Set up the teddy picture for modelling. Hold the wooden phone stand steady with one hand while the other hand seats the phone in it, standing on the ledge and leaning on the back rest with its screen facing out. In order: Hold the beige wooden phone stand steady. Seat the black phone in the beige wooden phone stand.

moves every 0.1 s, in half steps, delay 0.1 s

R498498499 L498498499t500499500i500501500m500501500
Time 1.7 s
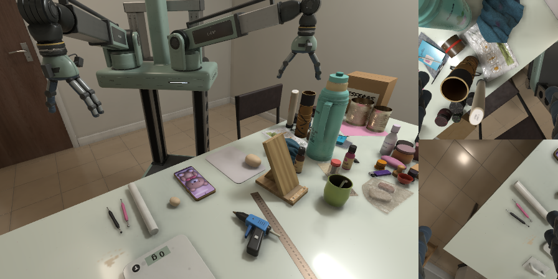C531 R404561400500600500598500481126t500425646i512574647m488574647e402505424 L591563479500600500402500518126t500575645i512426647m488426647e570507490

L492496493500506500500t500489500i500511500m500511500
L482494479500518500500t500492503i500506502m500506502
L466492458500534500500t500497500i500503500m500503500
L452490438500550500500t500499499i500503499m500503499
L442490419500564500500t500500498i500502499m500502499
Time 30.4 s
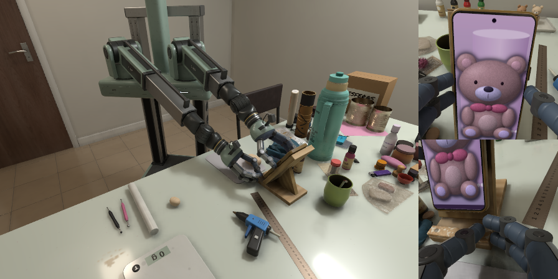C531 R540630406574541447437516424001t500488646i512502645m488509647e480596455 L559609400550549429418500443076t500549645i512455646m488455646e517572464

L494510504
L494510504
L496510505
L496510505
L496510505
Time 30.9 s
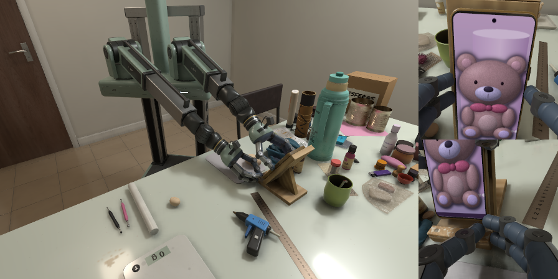C531 R540630406574541447437516424001t500488646i512502645m488509647e480596455 L558611401550549429418500443076t500549645i512455646m488455646e516574465

L494508504
L494508504
L494508504
L496510505
R498498499500500500500 L498498499
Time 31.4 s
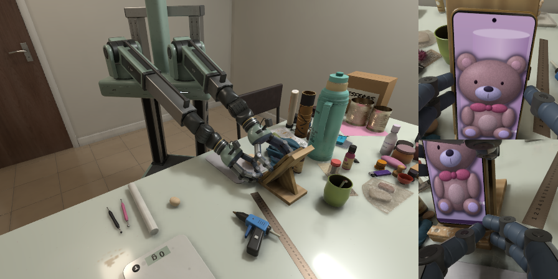C531 R540630406574541447437516424000t500488646i512502645m488509647e480596455 L557613402550549428418500443076t500549645i512455646m488455646e515575466

L501498498
hold
R500500500
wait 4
Lt500481499i500515499m500515499
Lt500494500i500505500m500505500
Lt500501500i500499500m500499500
Lt500503500i500497500m500497500
Lt500504500i500495500m500495500
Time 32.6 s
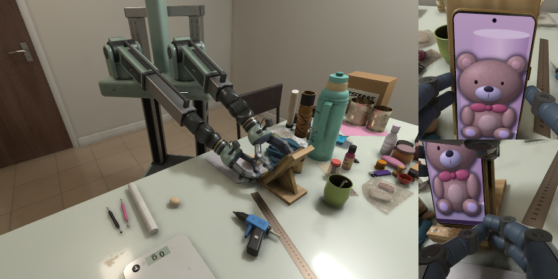C531 R540630405574541447437516424000t500492645i512502646m488508647e479596455 L558613402550549429418500443080t500551645i512453646m488453646e516575466

Lt500516500i500482500m500482500
Lt500513500i500484500m500484500
Li500489500m500489500
Lt500502500m500497500
hold
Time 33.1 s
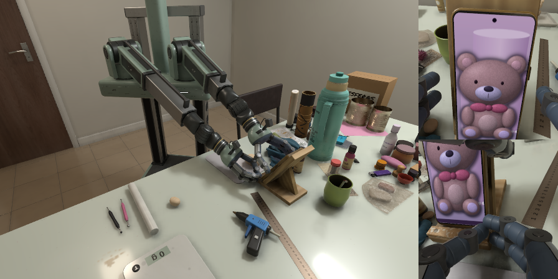C531 R540630405574541447437516424000t500492645i512502646m488508647e479596455 L558613402550549429418500443111t500565645i512437647m488437647e516575466

hold
Lt500499500i500501500
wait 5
L501500498
hold
hold
hold
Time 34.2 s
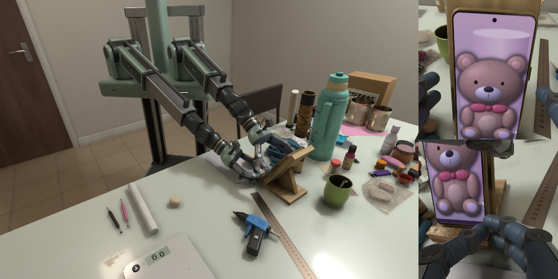C531 R540630405574541447437516424000t500492645i512502646m488508647e479596455 L558613401550549429418500443110t500564645i512437647m488437647e516575466

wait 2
R489486502 L491486514504498501500
R473470503t500497500i500505501m500501500 L482468525507498505500
R441448504t500486501i500516501m500513500 L473438539512498509500
R411436504t500477501i500520501m500521501 L470412542516500510500
R390434505t500480500i500521500m500521500 L472396537516500510500
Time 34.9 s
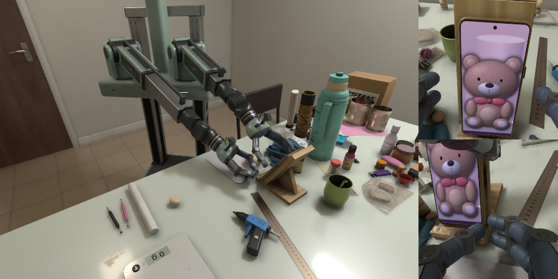C531 R533623406574541447437516424018t500480646i512515647m488517647e472590457 L555605407549555432419501442110t500564645i512437647m488437647e513566470

R382442502t500488500i500516500 L476390530514500509500
R393454502 L482398519512500509500
R411464499 L489414513508500507500
R445478499 L494446506505500504500
R473488499
